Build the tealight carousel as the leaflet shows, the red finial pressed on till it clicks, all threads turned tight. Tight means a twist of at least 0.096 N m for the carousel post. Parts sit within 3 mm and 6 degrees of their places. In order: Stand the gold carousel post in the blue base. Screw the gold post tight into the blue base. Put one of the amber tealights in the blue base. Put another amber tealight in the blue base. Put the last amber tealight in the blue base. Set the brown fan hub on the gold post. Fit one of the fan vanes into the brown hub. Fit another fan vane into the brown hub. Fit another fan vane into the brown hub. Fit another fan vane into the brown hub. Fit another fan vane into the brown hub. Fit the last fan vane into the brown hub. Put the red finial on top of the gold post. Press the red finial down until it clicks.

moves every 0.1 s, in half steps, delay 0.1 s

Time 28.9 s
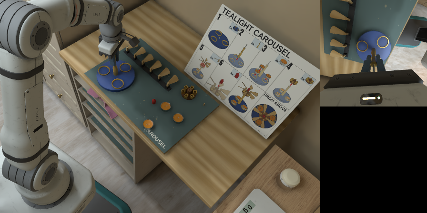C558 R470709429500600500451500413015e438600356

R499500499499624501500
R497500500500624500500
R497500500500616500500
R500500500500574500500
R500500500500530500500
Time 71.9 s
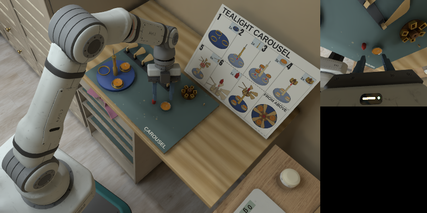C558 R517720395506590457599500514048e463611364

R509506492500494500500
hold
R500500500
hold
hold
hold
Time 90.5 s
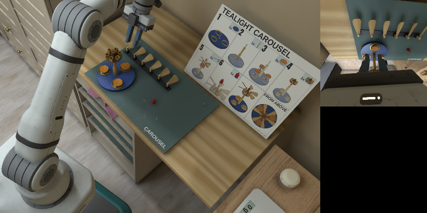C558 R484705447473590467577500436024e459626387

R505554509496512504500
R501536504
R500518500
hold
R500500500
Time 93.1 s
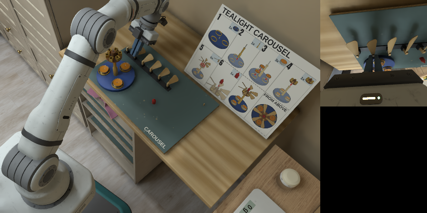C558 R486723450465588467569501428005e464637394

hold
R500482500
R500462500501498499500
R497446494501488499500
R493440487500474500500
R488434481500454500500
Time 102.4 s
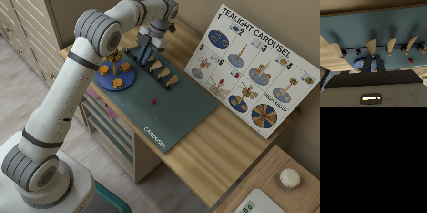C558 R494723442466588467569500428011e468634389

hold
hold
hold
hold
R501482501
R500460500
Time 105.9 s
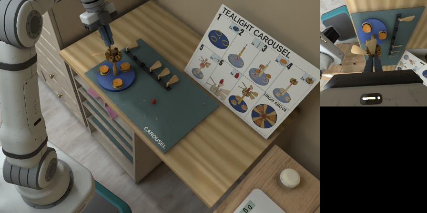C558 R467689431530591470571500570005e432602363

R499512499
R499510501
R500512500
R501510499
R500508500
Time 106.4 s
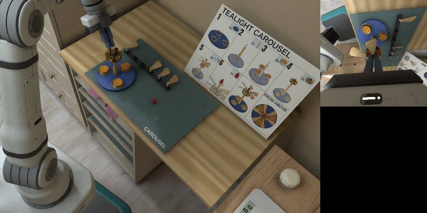C558 R467692431529591470572500570005e432603364

R500504500
hold
hold
hold
hold
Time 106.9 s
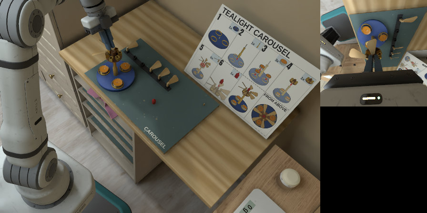C558 R467693431529591470572500570005e433603365

R500500500501500499510
R500500500501500499506
hold
hold
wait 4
R500492500
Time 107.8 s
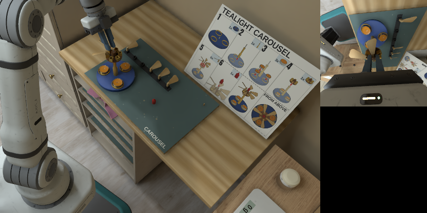C558 R467693431530591470572499570011e432603365

R500478500
R503476506499510499500
R508488514497530500500
R515508530497552500500
R519522540497572500500
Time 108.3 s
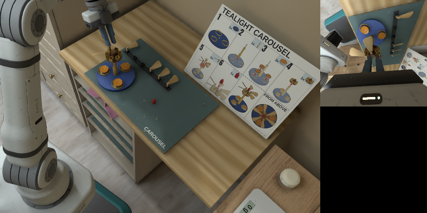C558 R468689433526590466581500559011e433604366

R520530547496584498500
R521536552496588498500
R521542554497588500500
R520546553496588501500
R520550553496586501500
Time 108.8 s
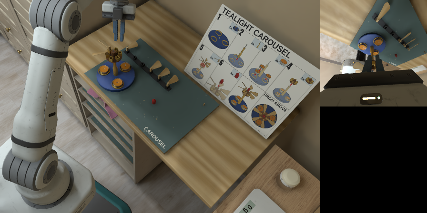C558 R474700448491589455598500479011e449624389

R520556553499582501500
R516558546499570501500
R512558536499554501500
R508552526500536500500
R504538513500520500500
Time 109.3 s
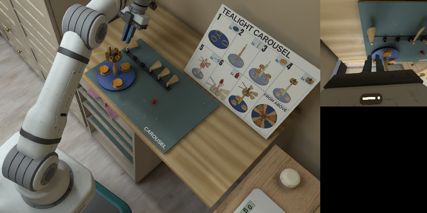C558 R478714458467588465571500430011e460638397

R500522503
R500510500
hold
hold
hold
hold
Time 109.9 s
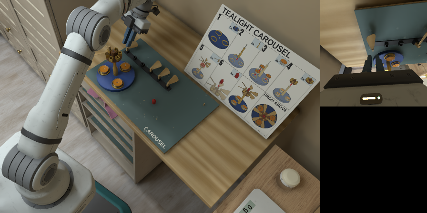C558 R478717459465588466569500428011e460639398

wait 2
R499512501503500500504
R499524501
R497528500
R497522500
R500512500
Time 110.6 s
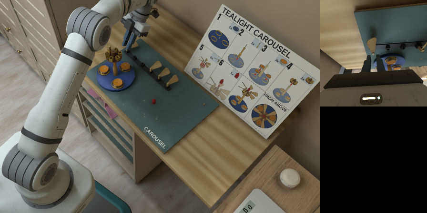C558 R477722459465588467569500428015e460640398

R500504500
hold
hold
R500500500
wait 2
R500500500500500500485
hold
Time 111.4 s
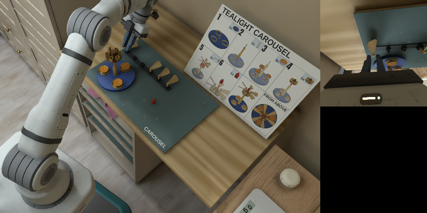C558 R477723459465588467569501428014e461641398

hold
hold
hold
hold
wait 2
R500482500
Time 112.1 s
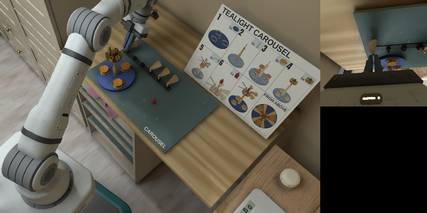C558 R477723459465588467569500428005e461641399

R500462500
R499442493501496499500
R495434483501490499500
R491424464501480499500
R487416449501472499500
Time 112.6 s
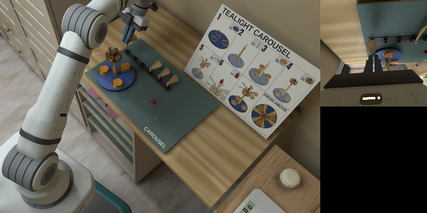C558 R477711457468589467573501431005e459635396

R482416434503464497500
R481422430503460497500
R482434429503462497500
R484446433501464499500
R486462444501468499500
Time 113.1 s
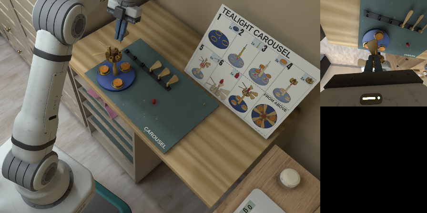C558 R473691440481590461591501458005e450617381

R488474459501474499500
R494492473501486499500
R498504486500494500500
R500508497
hold
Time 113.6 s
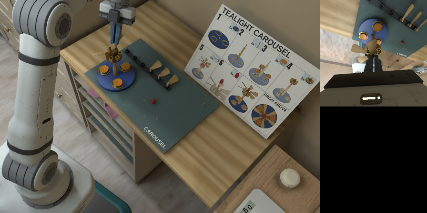C558 R471688432488591459596500473005e444609372

R500500500
hold
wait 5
R500502500
R499506499
R499510499
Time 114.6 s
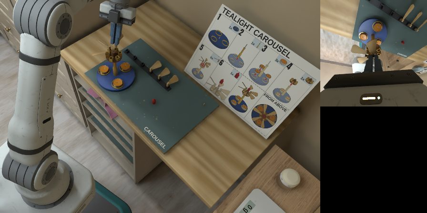C558 R471688432488591459596500473005e444609373

R500512500501500499500
R500512500
R500510500
R500510500
R500510500
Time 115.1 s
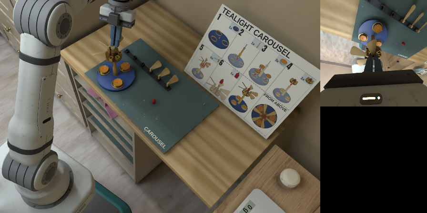C558 R471691432489591460596500473005e444609373

R500508500
hold
hold
hold
R500500500500502500510
R500500500500502500506
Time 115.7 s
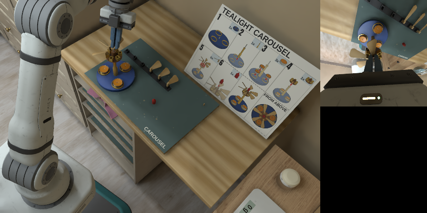C558 R471693432488591460596500472005e445610373

R500500500500500500500
hold
hold
hold
R499492499
R499478499
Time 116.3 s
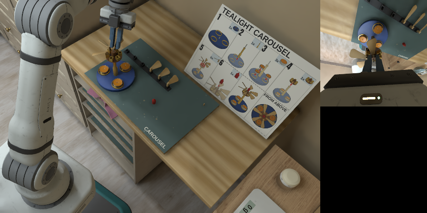C558 R471693432488591460596500472011e445610373

R510478499500504500500
R528492501499514501500
R551514501496524501500
R571532502496532501500
R582548502494538503500
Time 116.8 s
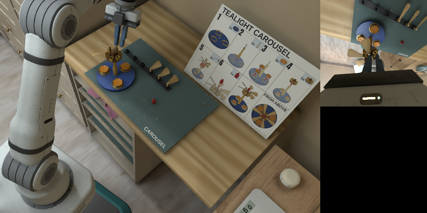C558 R478691432483590460592500461011e451613375

R586558501494540503500
R581564501497538503500
R571568502499534501500
R557566502499528501500
R541562503499518501500
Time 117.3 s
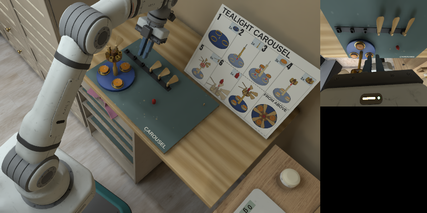C558 R498707433468588465574500433011e468626382

R523550501499510501500
R510534499
R503520500
R500508500501500499500
hold
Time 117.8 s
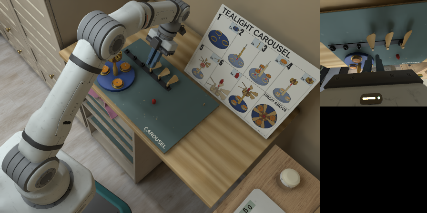C558 R503717433465588467569500428011e471631384

hold
hold
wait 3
R500512500499500499504
R499522501
R499528501
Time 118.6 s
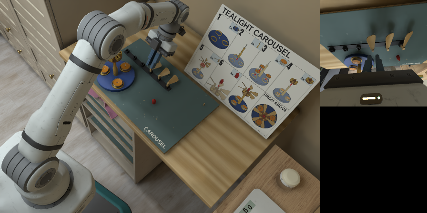C558 R503719433466588467569500428014e471631384

R499522501
R500512500
hold
hold
R499500499500500500485
hold
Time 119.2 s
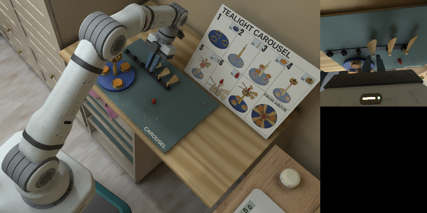C558 R503723433466588467569499428015e472632385

hold
hold
hold
hold
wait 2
R501480501
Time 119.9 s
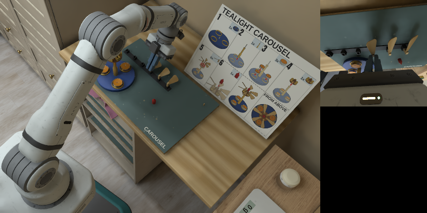C558 R502723433466588466569499428005e472632385

R500462500
R493444498500504500500
R483434497500510500500
R465422495501518499500
R445416491503528497500
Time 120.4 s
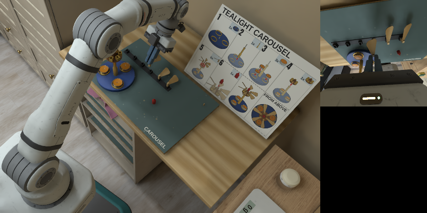C558 R500711433465588468566499425005e469628382

R430416489503534497500
R424424489503538497500
R425436491500538497500
R428446491500538497500
R441460493501532499500
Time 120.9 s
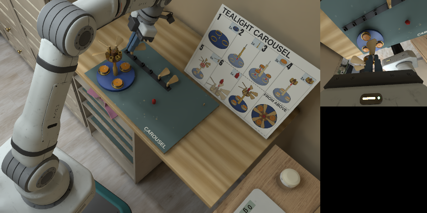C558 R482691430460590482539499408005e457611369

R453474494501524499500
R472492496501514499500
R487504498500506500500
R497506500500502500500
R500504500
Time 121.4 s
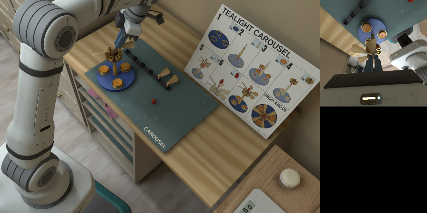C558 R473688429459591490524500403005e449605361

hold
hold
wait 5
R500502500
R500506500
R499510501
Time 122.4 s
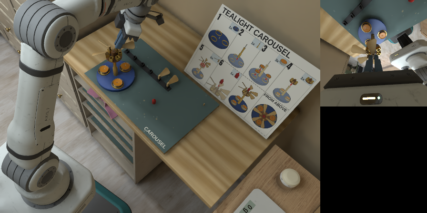C558 R473688429459591490524500403005e449605361

R499512501
R500512500
R500510500
R500510500
R500510500
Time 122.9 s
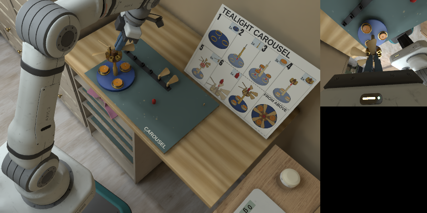C558 R473691429459591490524500403005e450605362

R500508500
hold
hold
hold
R501500499500500500510
R501500499500500500506
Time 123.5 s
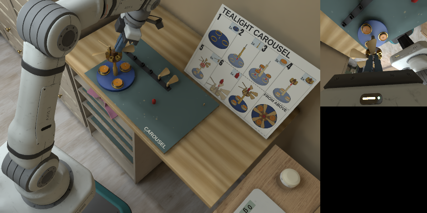C558 R473693429459591490524500403005e450605362

hold
hold
hold
hold
R500492500
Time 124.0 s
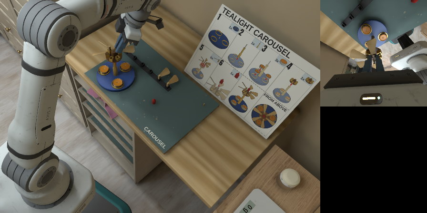C558 R473693429459591490524500403011e450605362

R500478500
R510470499500494500500
R531472495500486500500
R561490492500476503500
R588512488498466504500
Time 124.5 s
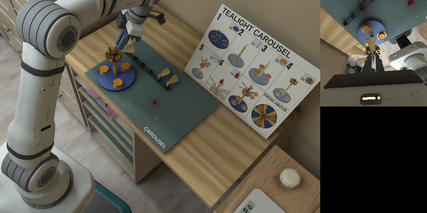C558 R476688429460591488529500404011e451606362

R602536486497460506500
R605554486497458506500
R597570486498462504500
R584584487499466501500
R564588489499474501500
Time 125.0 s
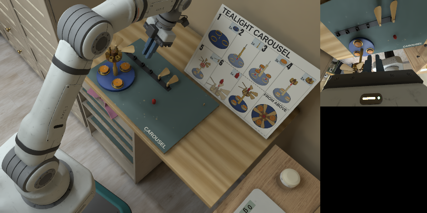C558 R503700425462588472561500420011e469621375

R541582494499484501500
R521566496499492499500
R508544500
R501524499
R500510500
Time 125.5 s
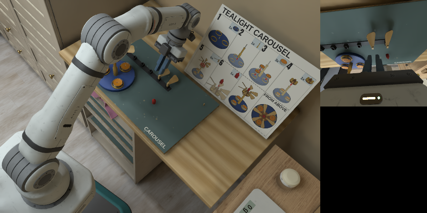C558 R511716424465588467569500428011e475629379

hold
hold
hold
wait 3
R500512500501498501504
R499524501
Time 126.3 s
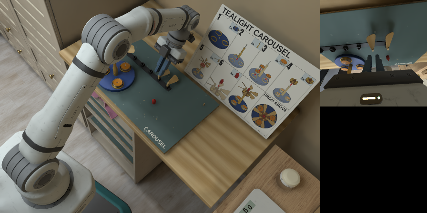C558 R511717424466588467569500427011e475629379

R499528501
R500522500
R499512499
hold
R500500500
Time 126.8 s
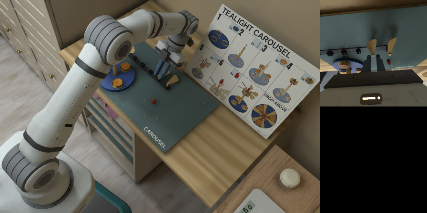C558 R511723424465588467570500428015e476631380

hold
R500500500500500500485
hold
hold
hold
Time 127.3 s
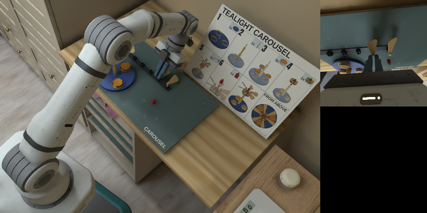C558 R511723424465588467570500428005e476631380

hold
hold
R501482501
R500460500
R494438500500506500500
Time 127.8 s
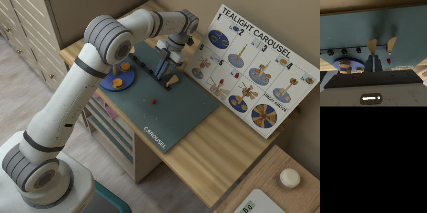C558 R511721425465588467569500428005e476631380

R486426500500516500500
R470412501500532500500
R452408501501550499500
R441414501501564499500
R435424501501572499500
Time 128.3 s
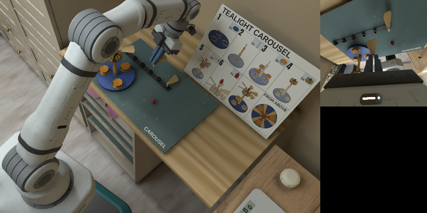C558 R502698425458589481541500409005e467617370

R433434502500576500500
R432442504500578497500
R431454505500582497500
R429462504499584499500
R432474501499582499500
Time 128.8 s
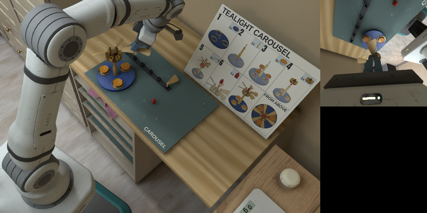C558 R486685426457590510478501402005e454604355

R438488501497576497500
R450508500497562497500
R466522499499546499500
R483528500500526500500
R493522501
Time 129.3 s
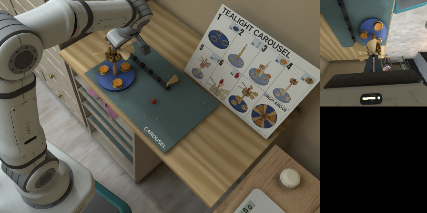C558 R472686426471591531429501430005e437595340

R499514501
hold
hold
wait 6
R500502500
R500506500499502501500
